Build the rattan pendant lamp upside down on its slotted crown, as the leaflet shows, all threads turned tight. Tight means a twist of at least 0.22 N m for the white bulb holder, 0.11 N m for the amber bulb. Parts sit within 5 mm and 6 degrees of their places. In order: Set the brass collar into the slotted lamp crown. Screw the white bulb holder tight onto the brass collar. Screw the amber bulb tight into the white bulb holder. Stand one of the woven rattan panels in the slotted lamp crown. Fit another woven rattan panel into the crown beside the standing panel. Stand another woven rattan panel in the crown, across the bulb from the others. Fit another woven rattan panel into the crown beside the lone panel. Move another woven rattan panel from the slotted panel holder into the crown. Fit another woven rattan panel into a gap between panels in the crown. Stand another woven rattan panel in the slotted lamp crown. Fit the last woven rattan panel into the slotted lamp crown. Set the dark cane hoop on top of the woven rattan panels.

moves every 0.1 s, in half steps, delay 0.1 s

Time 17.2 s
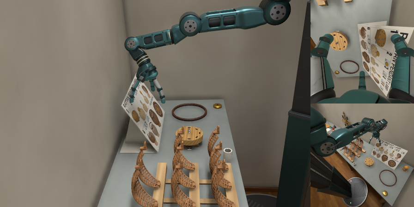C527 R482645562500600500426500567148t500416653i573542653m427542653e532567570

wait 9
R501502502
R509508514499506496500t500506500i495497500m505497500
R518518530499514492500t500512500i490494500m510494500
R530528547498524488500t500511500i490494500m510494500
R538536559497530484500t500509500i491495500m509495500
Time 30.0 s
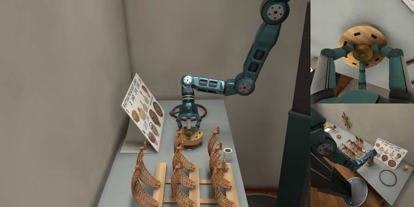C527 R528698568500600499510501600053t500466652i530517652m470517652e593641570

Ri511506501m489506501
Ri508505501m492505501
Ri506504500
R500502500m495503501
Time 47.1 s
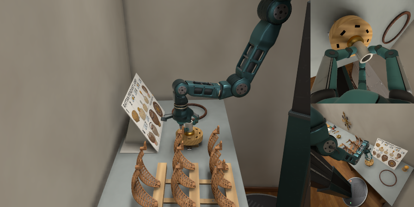C527 R527689567533581548545442568034t500475651i522513652m478513652e583637559

R495498510503596501500
R497498509502580499500
R500498506500560500500
R502498506502540499500
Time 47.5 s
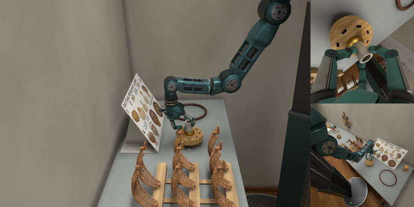C527 R526689568555581518577442526034t500475651i522513652m478513652e574633562

R501498504502524499500i467482478m533483479
Ri467482478m533483479
Ri467482478m533483479
Ri467482478m533483479
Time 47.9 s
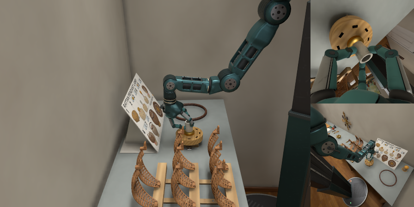C527 R526689568557582510580442514034t500475651i522513652m478513652e573633564

Ri467482478m533483479
Rt500513495i482490491m518491491
Rt500499500i499500500m501500500
Ri501500500m499500500
R502498499499498498500t500499500i501501500m499501500
R502500499500492500500t500499500i501501500m499501500
R502500499500484500500t500498500i502501500m498501500
R503500497502470499500t500495500i504502500m495503500
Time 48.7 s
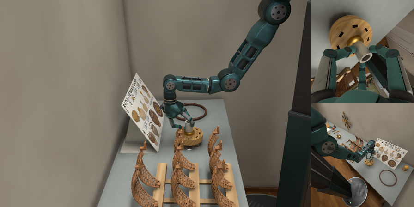C527 R526688568557581512580442517041t500472652i525514653m475514653e574633563

R505500494502452499500t500494500
R504500492500430500500
R506500492500412500500t500499500m499500500
R508500491499398498500
